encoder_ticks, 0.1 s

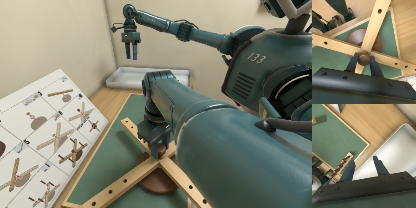R joints 97 37 -74 56 -85 106 -30, 581 -288 230, 0 21 -98, 79 -61 -13, 54. L joints 121 54 -120 127 -78 76 31, 355 205 119, 0 0 -100, 59 80 0, 34. Torso joints 376. Base. Camera 314 478 474, 15 -81 -57, -99 -16 -2
3147,2471,1205,2683,1079,3249,1707,54,3422,2657,687,3494,1162,2918,2401,34,376,0,0,2048

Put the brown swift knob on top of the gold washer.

3146,2470,1204,2682,1079,3248,1707,54,3410,2663,694,3495,1156,2917,2155,0,377,0,0,2048
